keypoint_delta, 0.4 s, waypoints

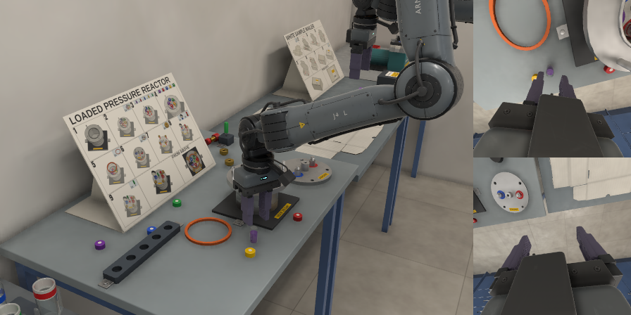R 359 410 1454, 0 100 0, 47 0 88, 94. L 50 621 997, 0 100 0, 85 0 52, 34. Base. Camera 1510, 0 43 90, 100 -1 0

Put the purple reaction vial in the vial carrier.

R500500500 L495523500500501499500501499 B500500500
